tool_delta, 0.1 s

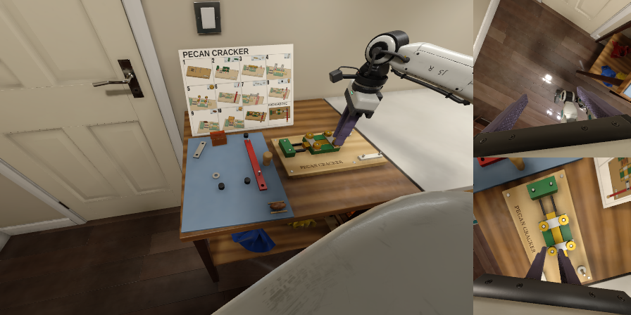R 334 372 450, 0 100 0, 27 0 96, 30. L -440 254 -12, 0 100 0, 66 0 76, 128. Base. Head -29 46. Camera 445, 0 72 70, 100 0 0

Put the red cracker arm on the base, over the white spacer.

R506497490500500479500 B500500500
